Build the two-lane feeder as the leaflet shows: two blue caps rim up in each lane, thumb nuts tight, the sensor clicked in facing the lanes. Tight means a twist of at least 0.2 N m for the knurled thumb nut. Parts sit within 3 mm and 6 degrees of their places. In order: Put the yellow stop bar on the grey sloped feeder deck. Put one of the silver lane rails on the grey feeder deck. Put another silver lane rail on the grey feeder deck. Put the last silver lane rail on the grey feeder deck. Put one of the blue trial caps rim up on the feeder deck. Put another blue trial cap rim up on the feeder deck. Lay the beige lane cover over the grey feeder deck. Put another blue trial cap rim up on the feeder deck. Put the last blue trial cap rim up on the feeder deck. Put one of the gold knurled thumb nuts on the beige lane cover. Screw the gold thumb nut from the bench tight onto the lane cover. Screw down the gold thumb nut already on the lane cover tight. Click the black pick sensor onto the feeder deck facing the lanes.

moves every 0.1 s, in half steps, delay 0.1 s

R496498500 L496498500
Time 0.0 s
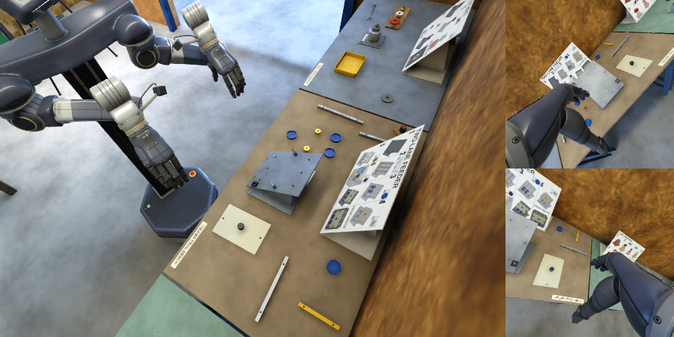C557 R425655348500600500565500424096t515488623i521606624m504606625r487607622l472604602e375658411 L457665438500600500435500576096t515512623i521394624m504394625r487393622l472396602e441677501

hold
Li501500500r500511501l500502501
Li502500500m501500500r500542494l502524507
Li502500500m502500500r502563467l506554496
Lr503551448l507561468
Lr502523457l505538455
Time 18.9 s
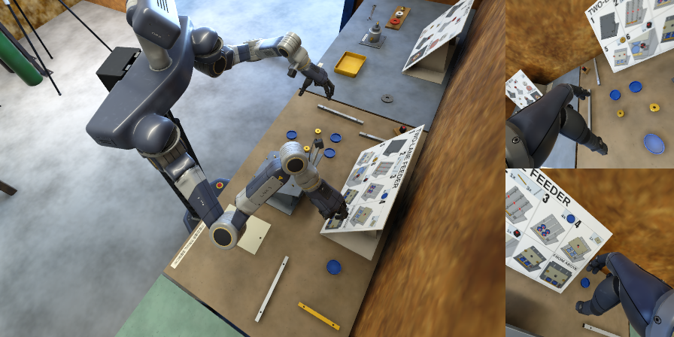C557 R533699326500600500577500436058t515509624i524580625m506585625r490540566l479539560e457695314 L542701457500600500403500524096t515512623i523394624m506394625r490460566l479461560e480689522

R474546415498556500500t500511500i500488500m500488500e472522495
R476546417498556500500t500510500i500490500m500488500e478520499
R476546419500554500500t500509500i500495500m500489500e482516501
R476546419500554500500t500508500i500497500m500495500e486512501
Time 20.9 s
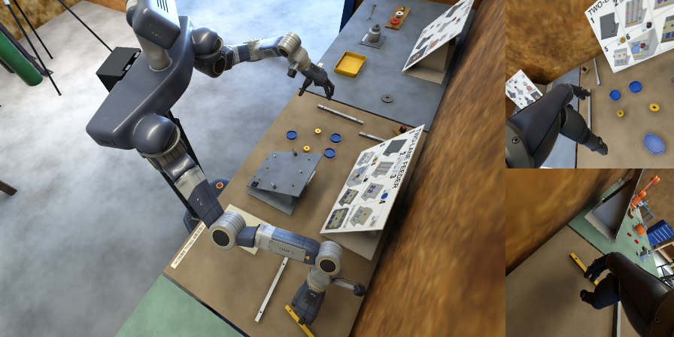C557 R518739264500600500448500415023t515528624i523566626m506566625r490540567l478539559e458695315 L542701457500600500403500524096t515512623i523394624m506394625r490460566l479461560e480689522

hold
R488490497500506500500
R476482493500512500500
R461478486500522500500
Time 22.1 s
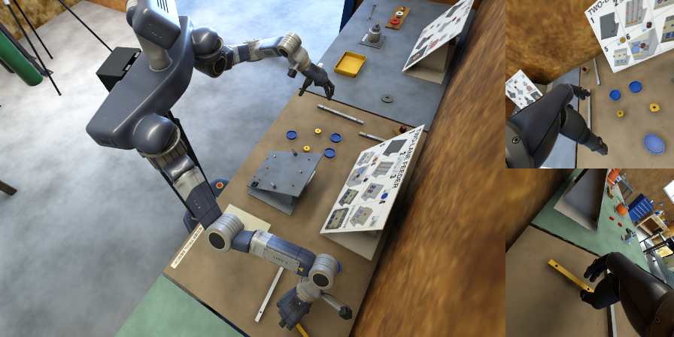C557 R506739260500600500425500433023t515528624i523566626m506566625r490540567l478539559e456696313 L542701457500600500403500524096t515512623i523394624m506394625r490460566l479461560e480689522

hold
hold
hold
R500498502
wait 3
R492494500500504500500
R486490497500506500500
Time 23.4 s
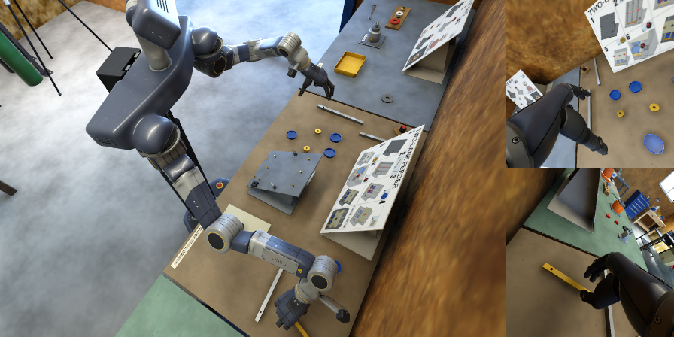C557 R504738260500600500421500439023t515528624i523566626m506566625r490540567l478539559e456695313 L542701457500600500403500524096t515512623i523394624m506394625r490460566l479461560e480689522

R498506502
hold
hold
hold
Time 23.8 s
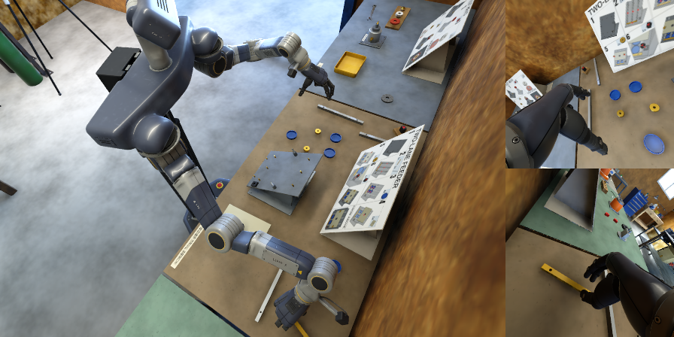C557 R504739260500600500421500439023t515528624i523566626m506566625r490540567l478539559e456695313 L542701457500600500403500524096t515512623i523394624m506394625r490460566l479461560e480689522

R498520502
R498538502t500505500i500495500m500497500
R498540502i500494500m500496500
R498530500t500505500i500494500m500496500
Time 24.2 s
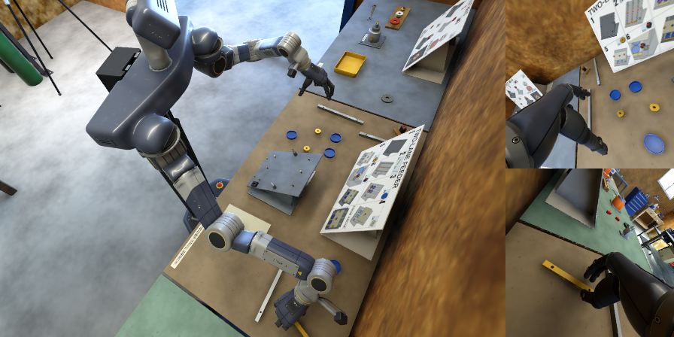C557 R504746260500600500421500439017t515531624i524563626m506563625r490540567l478539559e456697314 L542701457500600500403500524096t515512623i523394624m506394625r490460566l479461560e480689522

R496516502t500504500i500494500m500496500
Rt500504500i500494500m500496500
R498498500t500504500i500494499m500496500
Rt500499500i500499499m500496500
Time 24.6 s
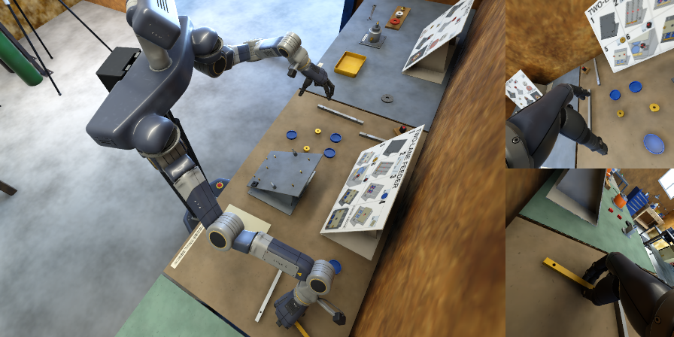C557 R503748260500600500421500439009t515534625i524557626m506559625r490540567l478539559e456697315 L542701457500600500403500524096t515512623i523394624m506394625r490460566l479461560e480689522

Rm500498500
Rt501509498i499495499m500498499r500500499
Rt501517495i498492498m500496498r500500497l501501498
Rt502521493i498490497m500494497
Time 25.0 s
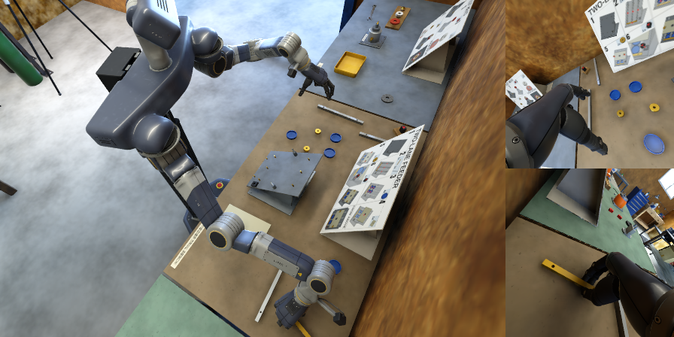C557 R504748260500600500421500439007t515534625i524557626m506558625r490540565l479539559e456697315 L542701457500600500403500524096t515512623i523394624m506394625r490460566l479461560e480689522

R496496502t502519493i498489496m500493496r500500497l501501497
R498480504m499492496r500500497
R500462508500498500500r500500497l500500498
R505446528498484496500t502518494r500500497l500500498e476512493
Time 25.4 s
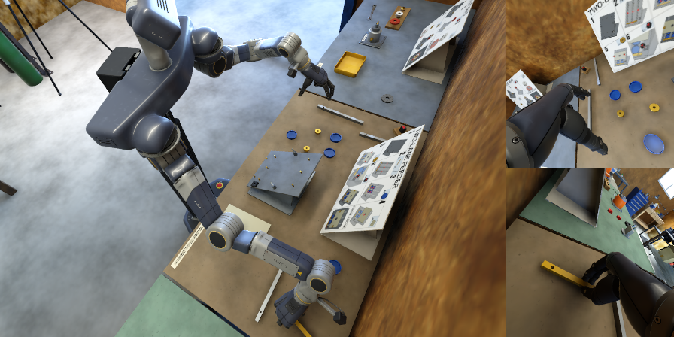C557 R504744260500600500421500439006t515535624i524556626m506558625r490540562l479540556e456697314 L542701457500600500403500524096t515512623i523394624m506394625r490460566l479461560e480689522

R505438554498470492500
R506440578496460492500r500500497l500501498
R507450595495454490500
R506466606495450490500
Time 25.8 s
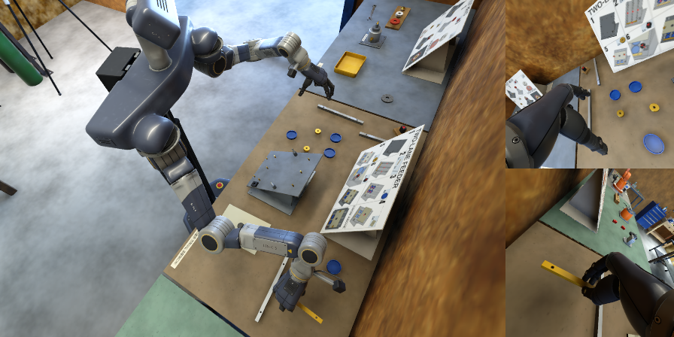C557 R506731276507600498441502419006t515535625i524556626m506558625r490540559l479541553e446706316 L542701457500600500403500524096t515512623i523394624m506394625r490460566l479461560e480689522

R504480614493448490500m500493497r500501498l500501498
R502494618491446489500
R498504616491446489500
R496510614490448491500i497489496r500501499
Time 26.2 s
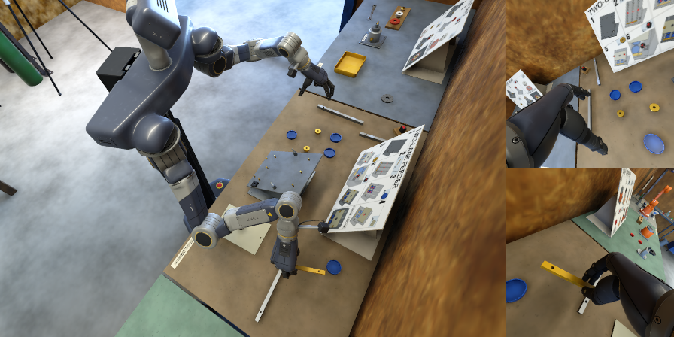C557 R507729301517599495478499402006t515535625i524556626m506558625r490541557l478542551e436717324 L542701457500600500403500524096t515512623i523394624m506394625r490460566l479461560e480689522

R496512610488450491500e454538540
R497514596488456491500e456530536
R498514580490464493500t503518494r499502499
R499514560494476496500
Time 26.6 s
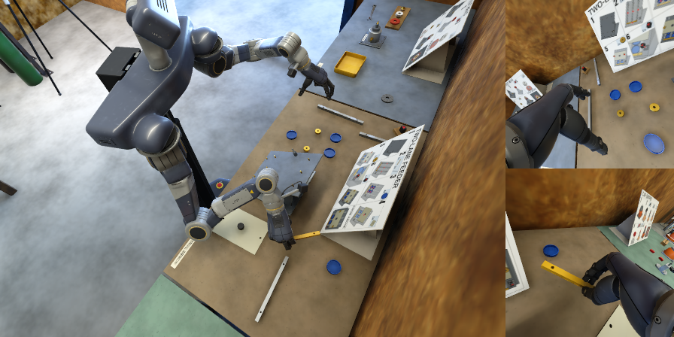C557 R507732322524597493511491401006t515535625i523556626m506558625r490542556l478542551e427724333 L542701457500600500403500524096t515512623i523394624m506394625r490460566l479461560e480689521

R500514538498488498500
R501510520
hold
hold
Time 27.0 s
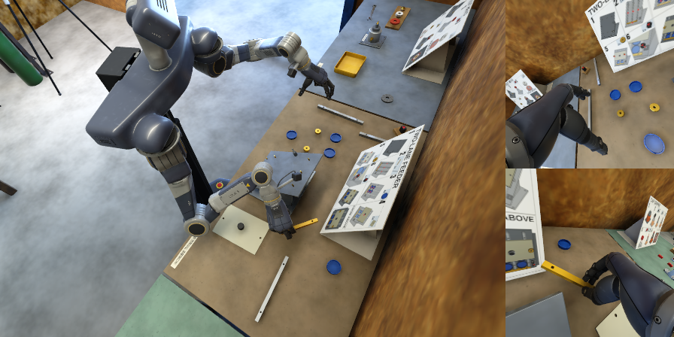C557 R508734328525597494516489402007t515535625i523556626m506558625r490543556l478542551e425726336 L542701457500600500403500524096t515512623i523394624m506394625r490460566l479461560e480689521

hold
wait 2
R496500498
hold
hold
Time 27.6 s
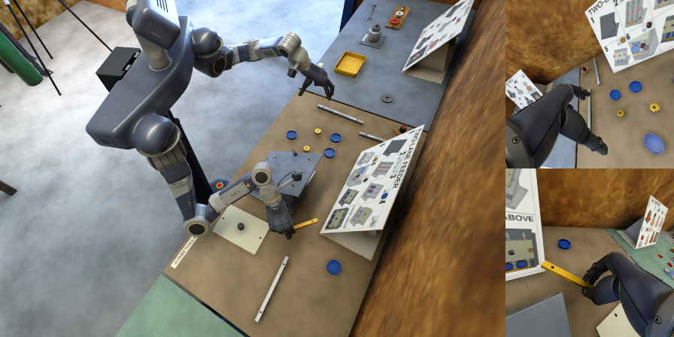C557 R508734328525597494516490402007t515535625i523556626m506558625r490543556l478542551e425726336 L542701457500600500403500524096t515512623i523394624m506394625r490460566l479461560e480689522

hold
B495502494
B485508480
B473515463
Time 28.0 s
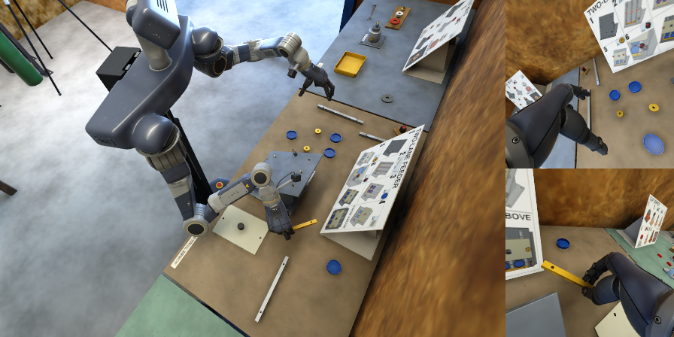C557 R504735326524597493514490401007t515535625i523556626m506558625r490543556l478542551e420726338 L542702455499600500404499527096t515512623i523394624m506394625r490460566l479461560e481689522

B463520448
B457524439
B454526436
R502500500 B456525439
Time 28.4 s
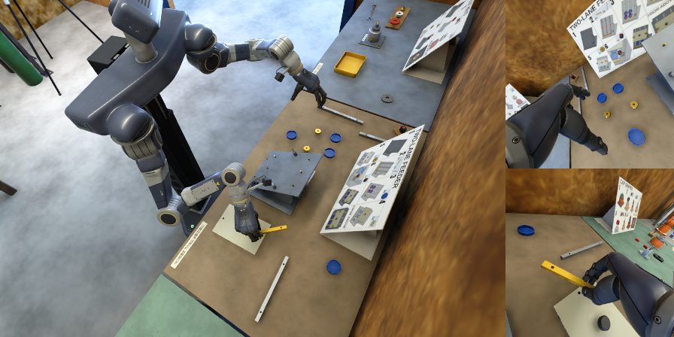C557 R470734327524597489496490401007t515535625i523556626m506558625r490543556l478542551e391726351 L530701447500600500410500543096t515512623i523394624m506394625r490460566l479461560e483689522

B463521447
B472515460
Ri498488495 B484508477
hold
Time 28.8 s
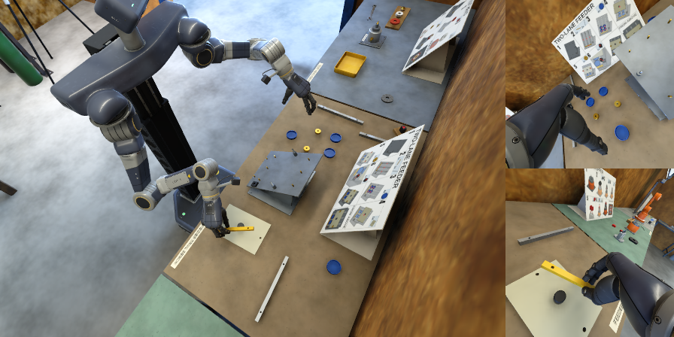C557 R448734330522597486484489402006t515535625i523556626m506558625r490543556l478542551e373726364 L522701442500600500416500554096t515512623i523394624m506394625r490460566l479461560e485689522

hold
hold
hold
hold
